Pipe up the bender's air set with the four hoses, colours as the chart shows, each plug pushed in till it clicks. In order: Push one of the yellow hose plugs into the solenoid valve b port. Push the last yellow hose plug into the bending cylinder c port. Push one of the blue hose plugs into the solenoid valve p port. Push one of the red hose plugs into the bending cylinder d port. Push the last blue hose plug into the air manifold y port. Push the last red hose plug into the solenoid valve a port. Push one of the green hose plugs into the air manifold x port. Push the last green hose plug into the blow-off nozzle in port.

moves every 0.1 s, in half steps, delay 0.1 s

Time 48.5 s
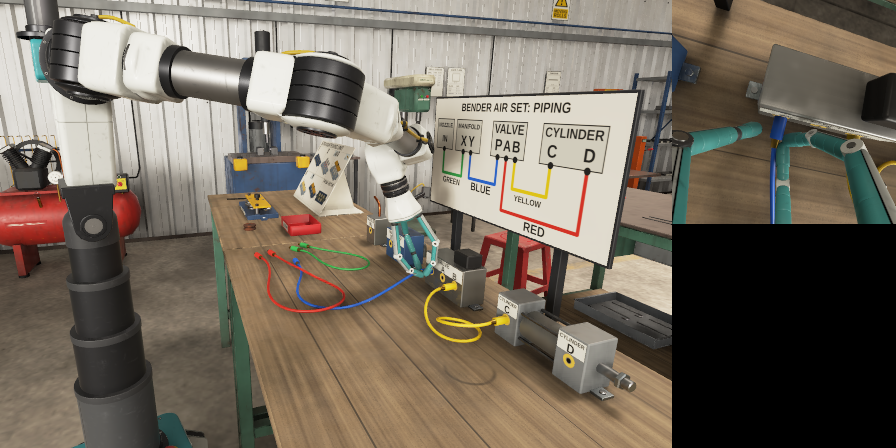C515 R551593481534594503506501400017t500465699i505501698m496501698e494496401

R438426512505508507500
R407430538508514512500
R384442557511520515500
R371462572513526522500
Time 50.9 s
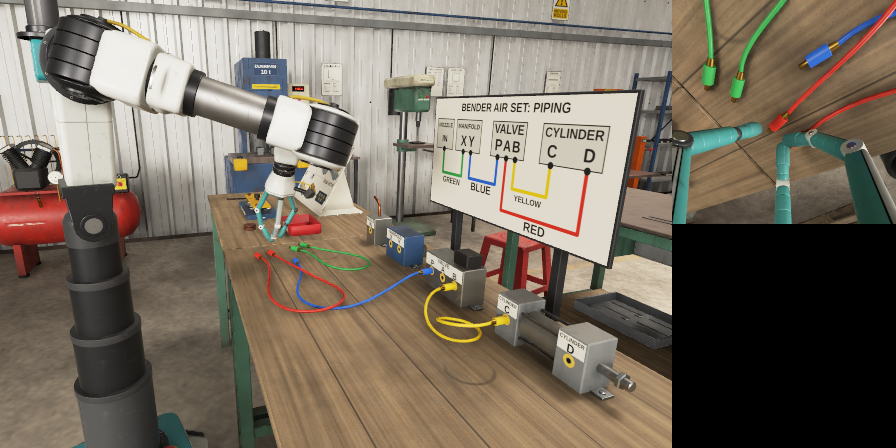C515 R455589538477595523429500429017t500465699i505501698m496501698e494512436

R487548499501510499500t500504500i497500501m501501502
R487566499t500504500m503500501
R494560500t500504500
R500548503t500504500
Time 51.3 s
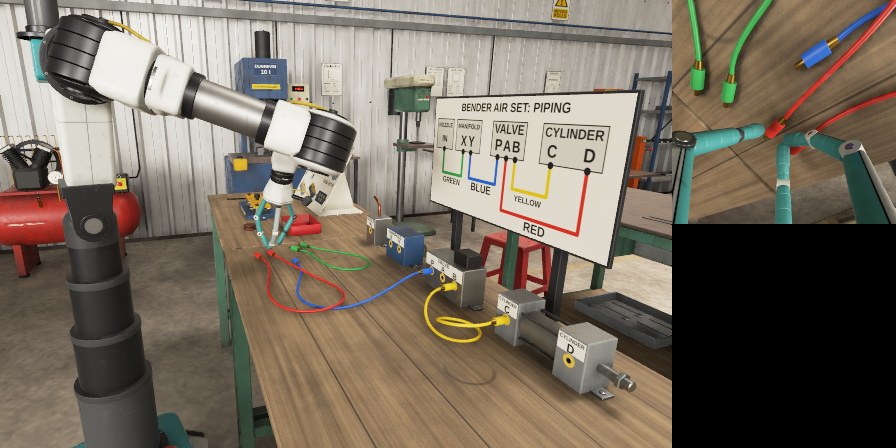C515 R453596538478594524427500432016t500468699i505502700m495502700e493515436

R500534503t500504500
Rt500504500
Rt500504500
Rt500504500m504500499
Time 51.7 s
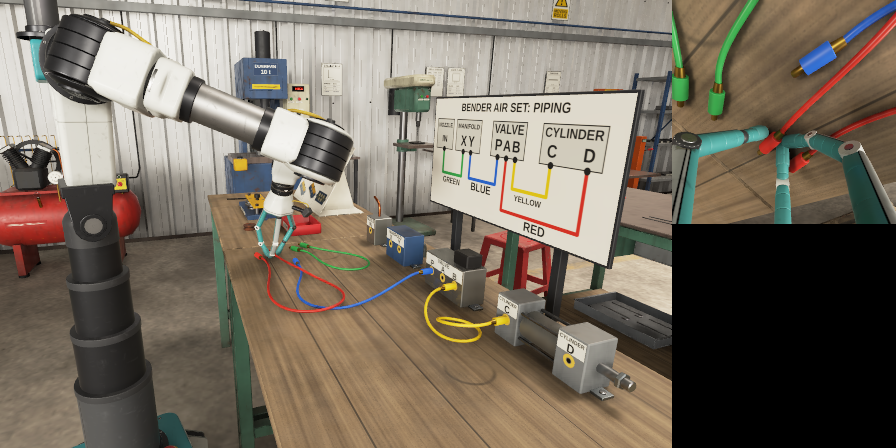C515 R454602539478594525426501432011t500474699i503502699m494501700e491518436

Rt500504500
R497506500t500501500i501500500
Rt500508498i491494496m514494494
Rt500516495i481488490m524488488
